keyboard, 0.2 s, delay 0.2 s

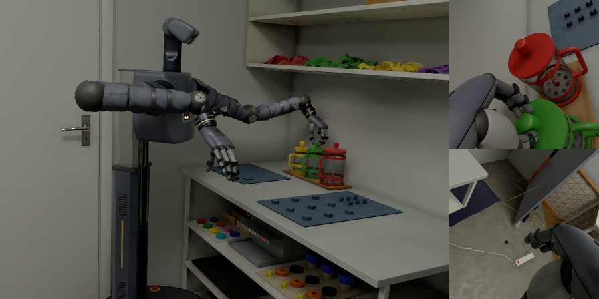R 8 325 1362, 0 100 0, 69 0 -72, 96, tips 15 -12 123, 21 106 124, 4 106 125, -13 107 122, -28 104 102. L 482 376 2310, 0 100 0, -77 0 64, 23, tips 15 -28 124, 24 -65 125, 7 -65 125, -10 -43 56, -22 -42 51. Base. Camera 565, 1 19 98, 100 -5 0

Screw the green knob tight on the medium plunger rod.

L> s1 q23 z7 thumb 0 2 0 ring 0 1 2 little 0 2 3
